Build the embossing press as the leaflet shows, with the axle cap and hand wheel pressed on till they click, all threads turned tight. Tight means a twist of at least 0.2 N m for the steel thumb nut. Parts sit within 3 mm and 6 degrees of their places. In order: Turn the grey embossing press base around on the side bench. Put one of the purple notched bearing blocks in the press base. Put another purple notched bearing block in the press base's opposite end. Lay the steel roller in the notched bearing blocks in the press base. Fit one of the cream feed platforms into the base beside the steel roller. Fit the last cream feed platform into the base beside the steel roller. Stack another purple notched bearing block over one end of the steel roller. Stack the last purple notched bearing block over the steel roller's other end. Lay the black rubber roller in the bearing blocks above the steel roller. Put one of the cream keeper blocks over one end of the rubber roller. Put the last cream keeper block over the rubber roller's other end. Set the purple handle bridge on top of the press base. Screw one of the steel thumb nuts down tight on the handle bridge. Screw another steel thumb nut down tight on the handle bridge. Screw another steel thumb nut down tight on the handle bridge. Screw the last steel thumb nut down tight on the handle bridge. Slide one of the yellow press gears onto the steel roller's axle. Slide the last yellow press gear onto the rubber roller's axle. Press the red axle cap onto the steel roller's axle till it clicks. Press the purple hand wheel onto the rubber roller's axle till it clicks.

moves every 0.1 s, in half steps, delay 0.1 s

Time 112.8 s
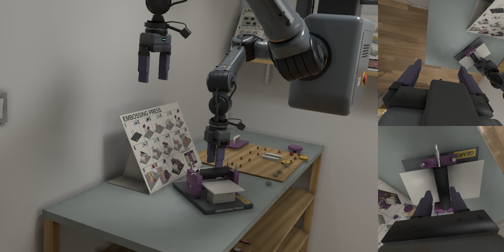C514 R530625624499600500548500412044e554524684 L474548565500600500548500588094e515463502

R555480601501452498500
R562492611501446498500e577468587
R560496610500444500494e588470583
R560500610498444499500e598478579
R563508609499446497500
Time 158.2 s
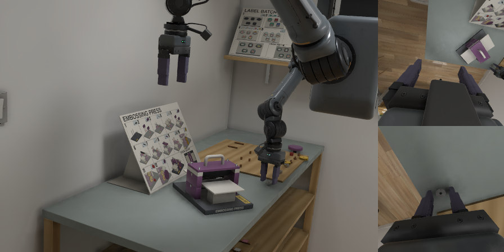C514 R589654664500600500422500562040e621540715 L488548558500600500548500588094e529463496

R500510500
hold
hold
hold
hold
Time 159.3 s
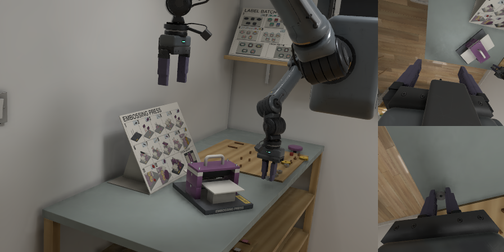C514 R586649662500600500417500555024e619538715 L488548558500600500548500588094e529463496

R417440450500434500500e404460466
R414438448500430500500e401452456
R414440448500432500500e412454452
R412438447500432500500
R414438448500432500500
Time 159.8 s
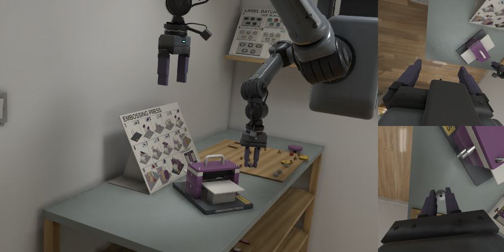C514 R564633649500600500400500498024e595528705 L488548558500600500548500588094e529463496

R416442452500434500500
R426452456500442500500
R450480469500460500500
R474508484500478500500
R491512496
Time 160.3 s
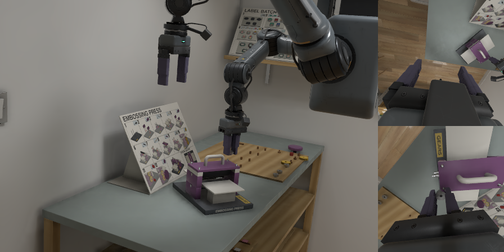C514 R543620637500600500416500445024e579518692 L488548558500600500548500588094e529463496

R496504498
hold
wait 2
R502502501
R502502501501500503500
R502504501
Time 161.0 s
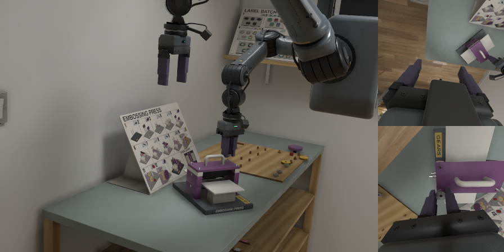C514 R542622636500600500418500442024e578519691 L488548558500600500548500588094e529463496

R500508500
R500510500
R500508500
R500508500
R500508500
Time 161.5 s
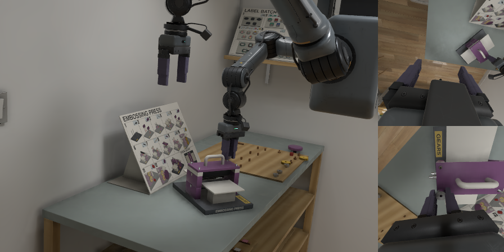C514 R543624636499600500418499442024e578520691 L488548558500600500548500588094e529463496

hold
hold
R501500498500546500500
R501500498500594500500
R501500498497610501500
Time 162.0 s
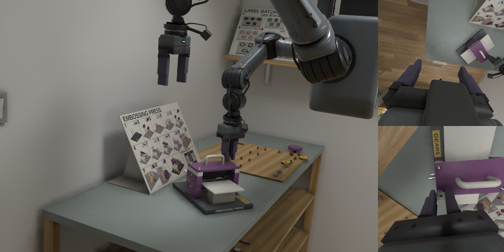C514 R542625636499600501411500455024e577522691 L488548558500600500548500588094e529463496

R501500498497612501500
R501500498499612502500e505516504
R500500500499612502500e500498500
R500500500499612502500
R500500500499612502500e500500500
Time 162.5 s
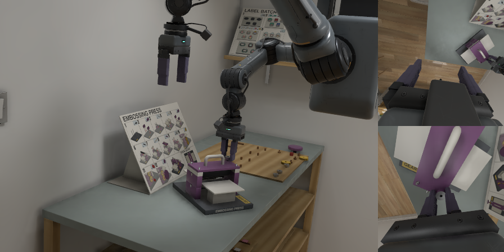C514 R542625636499600501417499556024e579526692 L488548558500600500548500588094e529463496

R500500500499612502500e498492499
R500500500499612502500
R500500500499612502500e500498500
R500500500500612500500e497498497
R500500500500612500500e500502500
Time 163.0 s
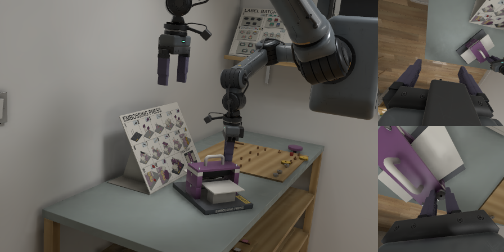C514 R542625636499600501509500600024e579527692 L488548558500600500548500588094e529463496

R500500500499612502500e500498500
R500500500499612502500
R500500500497610501500e500498500
R500500500497612501500e498490499
R500500500499612502500e500502500
